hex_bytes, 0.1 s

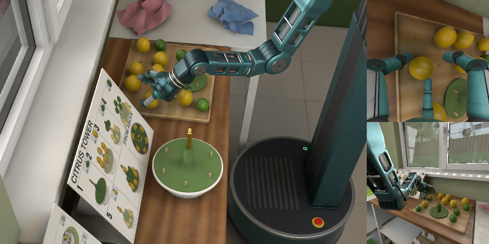R -64 1256 1279, -45 76 47, 56 -17 81, 64, tips 0 -40 152, 35 20 153, -35 20 153. Base. Camera 1320, 3 74 68, 100 -4 0

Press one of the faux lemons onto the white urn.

7C07E9852800800800913800800800800800800800800800800800800
